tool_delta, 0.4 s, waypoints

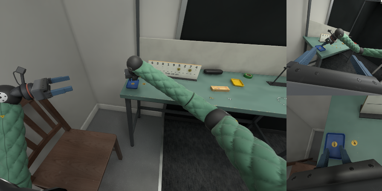R -65 474 714, -11 83 55, 98 0 19, 33. L -341 324 450, 85 7 53, 53 -12 -84, 110. Camera 543, 1 66 75, 100 -1 0

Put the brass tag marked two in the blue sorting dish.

R495498424500517500500 L500500500500500500500
